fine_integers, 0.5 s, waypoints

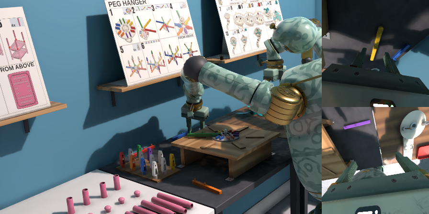R 357 -126 190, 1 -1 -100, 0 -100 1, 110. L 639 68 49, 18 -21 -96, 96 25 13, 50. Base. Camera -496 1411 610, 69 -69 -24, -72 -69 -9
35743,-12557,18964,31349,26,157,11000,63922,6759,4883,17750,22487,-684,4989,0,0,0

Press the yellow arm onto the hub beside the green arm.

35758,-12546,18942,31349,27,149,11000,64844,4830,1880,18336,23425,-2046,3189,15,8,1
